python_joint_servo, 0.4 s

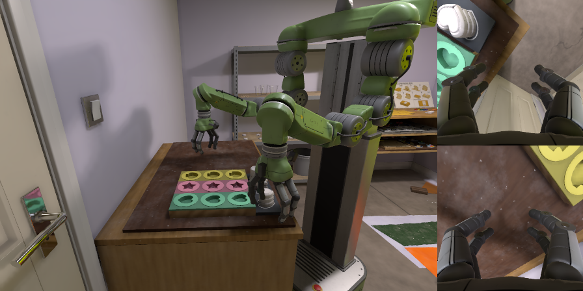R joints 15 -12 79 46 59 -147 32, 498 -308 107, 0 0 -100, 98 21 0, 64, tips 19 -40 146, 18 40 146, -18 40 147, -18 -40 146. L joints 0 13 51 49 62 -150 -26, 580 197 105, -1 0 -100, -4 100 0, 83, tips 18 49 147, 18 -49 147, -18 -50 147, -18 50 147. Torso joints 729. Base. Camera 965 554 456, -50 -80 -33, -84 54 -3
right.servo_j([0.259, -0.211, 1.372, 0.798, 1.032, -2.561, 0.560])
right.gripper.move(0.064)
right.move_thumb(0.019, -0.040, 0.146)
right.move_index(0.018, 0.040, 0.146)
right.move_middle(-0.018, 0.040, 0.147)
right.move_ring(-0.018, -0.040, 0.146)
left.servo_j([0.001, 0.223, 0.898, 0.855, 1.076, -2.612, -0.455])
left.gripper.move(0.083)
left.move_thumb(0.018, 0.049, 0.147)
left.move_index(0.018, -0.049, 0.147)
left.move_middle(-0.018, -0.050, 0.147)
left.move_ring(-0.018, 0.050, 0.147)
torso.move(0.729)
base.move(0.000, 0.000, 0.000)

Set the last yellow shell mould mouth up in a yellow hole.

right.gripper.move(0.065)
right.move_index(0.018, 0.041, 0.146)
right.move_middle(-0.018, 0.041, 0.147)
left.servo_j([-0.004, 0.224, 0.896, 0.854, 1.073, -2.609, -0.453])
left.move_thumb(0.018, 0.050, 0.147)
